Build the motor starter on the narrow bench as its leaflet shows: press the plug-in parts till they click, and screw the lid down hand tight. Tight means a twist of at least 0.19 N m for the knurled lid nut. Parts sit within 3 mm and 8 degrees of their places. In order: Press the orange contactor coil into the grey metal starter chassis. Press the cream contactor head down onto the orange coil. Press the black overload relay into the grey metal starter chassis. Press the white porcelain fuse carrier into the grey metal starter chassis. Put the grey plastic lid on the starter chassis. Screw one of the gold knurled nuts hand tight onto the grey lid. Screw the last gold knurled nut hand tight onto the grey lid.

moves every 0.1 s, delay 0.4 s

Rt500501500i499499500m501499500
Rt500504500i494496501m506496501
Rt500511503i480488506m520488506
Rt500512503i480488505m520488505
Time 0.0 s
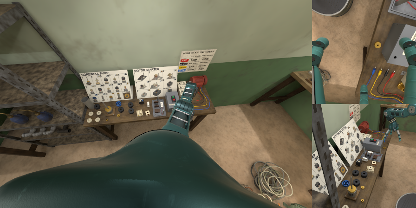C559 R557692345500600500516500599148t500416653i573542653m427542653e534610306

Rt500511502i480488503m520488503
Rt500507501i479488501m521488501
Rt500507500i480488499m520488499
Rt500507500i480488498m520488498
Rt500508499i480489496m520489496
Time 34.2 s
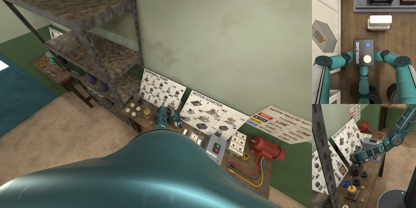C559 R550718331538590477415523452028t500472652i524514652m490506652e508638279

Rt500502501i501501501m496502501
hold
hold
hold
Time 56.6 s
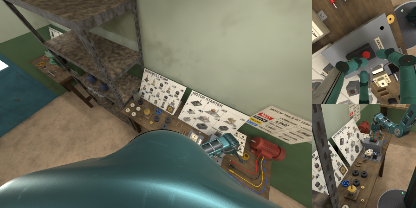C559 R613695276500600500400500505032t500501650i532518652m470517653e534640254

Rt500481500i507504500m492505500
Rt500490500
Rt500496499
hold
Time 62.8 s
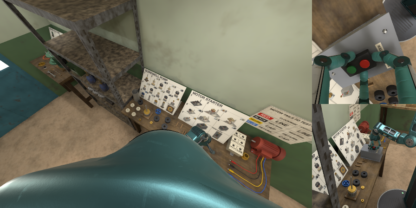C559 R578701288501600502400501505040t500471652i523513651m475515652e509646246

Ri477488488m525481485
Ri477488488m525481485
Ri477488489m525481485
Rt499519492i479490490m523483487
Rt500509497i490495496m511492495
Rt500499500i500500501m500500501
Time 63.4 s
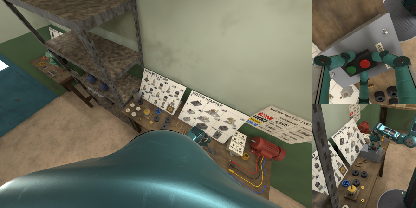C559 R578702289501600502400501505040t500471652i523513651m475515652e509646246

R500498500i501500500m499500500
R500497500t500499500i501501500m499501500
R500495500t500499499i502501499m499501499
R500492500t500498499m499501499
R492485504500501500500t500498500
R480477511500503500500t500499500i503502500
R465479519499504501500t500499501i503502501
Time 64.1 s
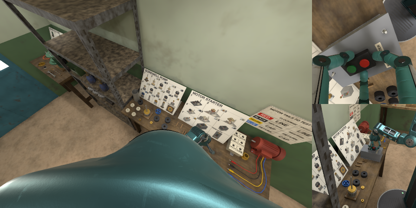C559 R578702288501600502400501505045t500468652i524514652m472516653e509646246

R452488526499505501500i503502501m499501501
R445496530500504501500
R442500531500504501500
R442502532499503501500
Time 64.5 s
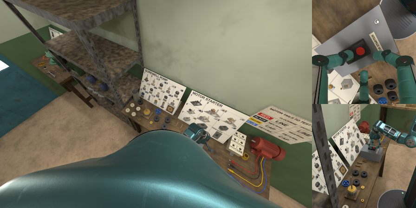C559 R572694292502600502400501508048t500467652i527515651m471516652e508646246

R443504532499502501500
R443505532500502502500
R442506532500503502500
R442509532499504501500
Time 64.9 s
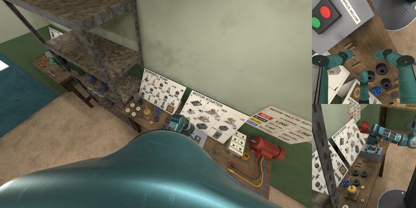C559 R552692303502600502401501514051t500466652i529517652m470517653e506646245

R443512531499504501500
R444516531500505502500
R445520530500507502500
R452528526500507501500
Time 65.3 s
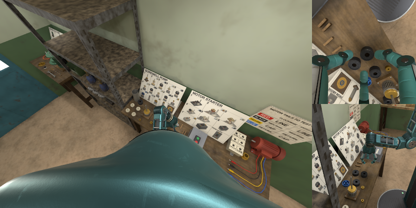C559 R524694318501600501402501518051t500466652i529517652m470517653e505646253

R462536522500506501500
R476534513500504501500
R489525505
R497515501
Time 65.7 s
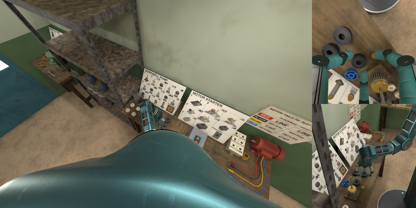C559 R500702330501600500404501526051t500466652i529517652m470517653e499642269

hold
hold
hold
R500507500t500501500m501499500
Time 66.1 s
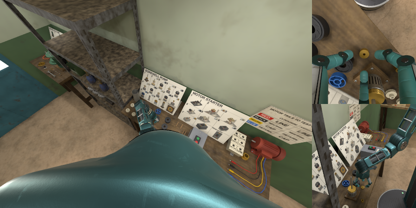C559 R491715335501600500405501531051t500466652i529517652m470517653e493637280

R500513500500500501500t500505500i496498500m505497500
R500514500
R500513500t500505500i496498500m505497500
R500510500t500505500i496498500m505497500
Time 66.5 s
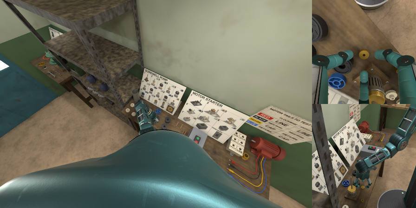C559 R491716335500600500405500531051t500466652i529517652m470517653e493636281

R500507500t500505500i496498500
R500504500t500501500i499499500m502499499
R500502500t500504498i495497498m506496497
Rt500501500i499499500m501500500
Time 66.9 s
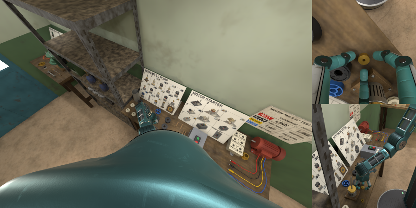C559 R491722335500600500405500531040t500472652i525515652m475514653e492635284

Rt500502499i497498499m503498499
Rt500505499i494496498m506497498
Rt500509497i489493495m512493495
Rt500499502i501500502m499501502
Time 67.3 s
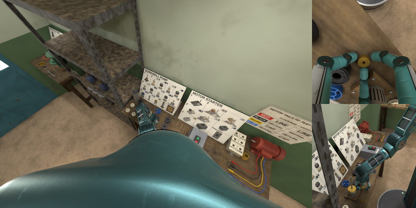C559 R491723335500600500405500531033t500475652i522513652m479512652e492634285

Rt500498501i502501501m498501501
Rt500502499i497498499m503498499
Rt500509496i489493495m511494495
Rt500510496i488493494m512493494
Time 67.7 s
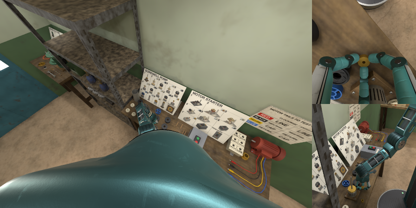C559 R491723335500600500405500531021t500480651i517510650m485509650e492634285

Ri489494495
Rm510494495
R500496500
R500492500
R501489499
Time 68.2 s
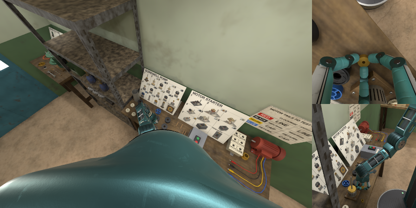C559 R491724335500600500405500531020t500480651i516509651m485509651e492634285

R500488500
R500492500
hold
hold
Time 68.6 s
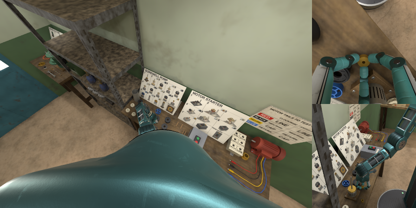C559 R491722335500600500405500531020t500481651i516509651m485509651e492635284

hold
R500498500
R500493500e500493501
R500489500e500488501
R500491500e500489502
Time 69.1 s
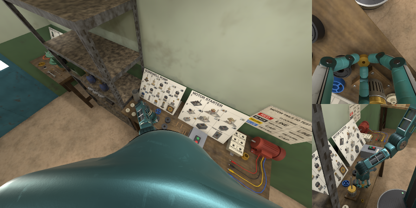C559 R491719335500600500405500531020t500481651i516509651m485509651e493636282

hold
hold
hold
hold
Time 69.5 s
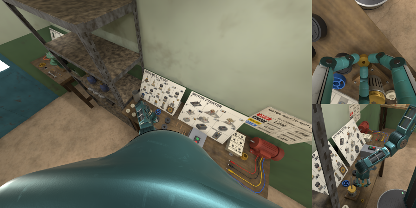C559 R491718335500600500405500531020t500481651i516509651m485509651e493636282

R501491500
R504481499500499500500
R514469496500497500500
R527461492500494500500
R541462488500492500500
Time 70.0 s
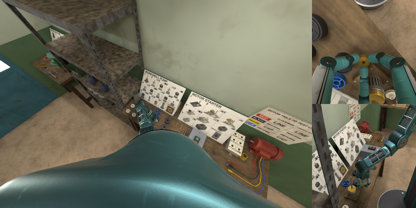C559 R491719335500600500405500531020t500481651i516509651m485509651e493636282

R551468485499490500500
R558475483499489499500
R561481482500489499500
R561486482500489499500
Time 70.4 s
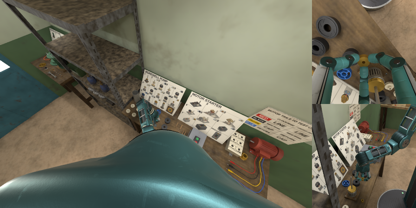C559 R497706334499600500404499526020t500481651i516509651m485509651e497640274

R562489482500488499500
R563492482500488499500
R563494482500488499500
R563496483500487499500
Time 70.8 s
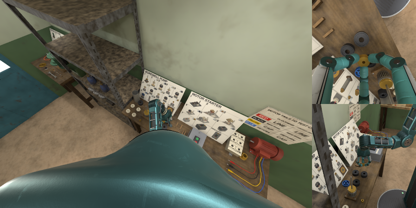C559 R518696328499600500401499513020t500481651i516509651m485509651e505644263

R563498483500486499500
R564499483500485499500
R563501483501484499500
R559506483501484499500
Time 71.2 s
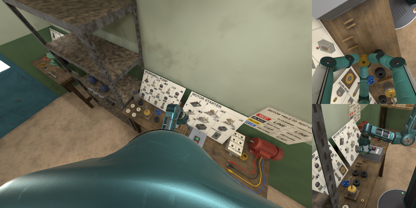C559 R548691319499600500400499494020t500481651i516509651m485509651e510645257

R552511485501486499500
R534515491500491499500
R515516497500495499500
R504511500
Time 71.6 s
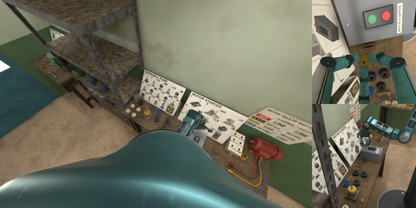C559 R575690312499600499404499472020t500481651i516509651m485509651e517644257

hold
hold
hold
R499504500501496500500
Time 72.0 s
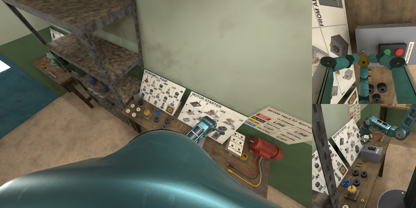C559 R590696308499600499409499458020t500481651i516509651m485509651e523643259

R499509501501491500500
R499513501
R499513500
R500511500
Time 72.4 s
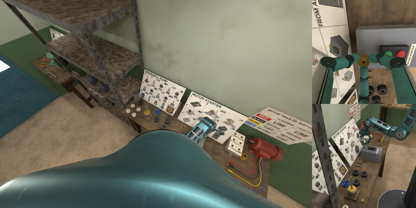C559 R590697308500600499409500458020t500481651i516509651m485509651e524643258

R500508500
R500506500
R500505500500499500500
R500503500
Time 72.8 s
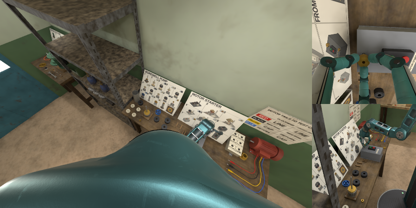C559 R590702308500600500413500450020t500481651i516509651m485509651e523643258

R500502500500502500500i490493495m509493495
R500501500500510499500i490493495m509493495
R500500500500520500500i490493495m509493495
R499501501500534501500i490493495m509493495
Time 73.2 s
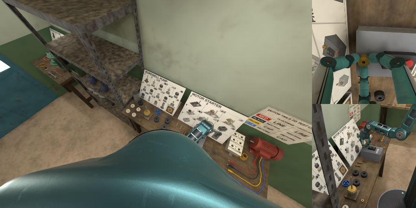C559 R590705308500600500413500450020t500481651i516509651m485509651e523643258

R500501501500545500500i490493495m509493495
R500501501500552500500i491493495m509493495
R500501501500556500500i490493495m509493495
R500501501499558501500i491493495m509493495
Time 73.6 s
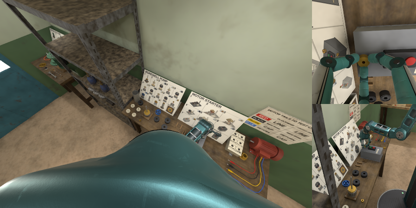C559 R590705308500600500407500463020t500480651i516509651m485509651e523643259

R500501501500559501500i491493495m509493495
R500500500501559502500i491493495m509493495
R500500500502559502500i491493495m509493495
R500500500502559502500i491493495m509493495
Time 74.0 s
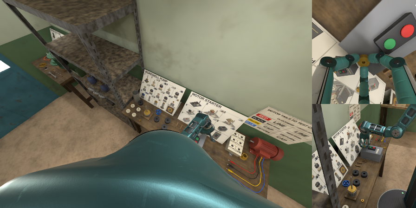C559 R590706308500600501403500526020t500481651i516509651m485508651e528640267

R500500500502559502500i491493495m509493495
R500500500502559501500i491493495m509493495
R500500499502559501500i491493495m509493495
R499500499502559501500i491493495m509493495
